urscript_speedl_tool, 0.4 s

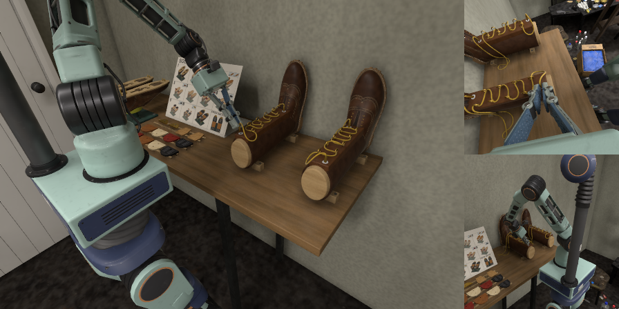R -19 359 752, 46 80 -38, -66 3 -75, 6. Base. Camera 534, -4 54 84, 100 8 0

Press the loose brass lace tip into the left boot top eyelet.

speedl(in_tool([-0.008, 0.002, 0.000, 0.00, 0.00, 0.00]), a=5)
rq_move(255)
set_base([0.000, 0.000, 0.000])
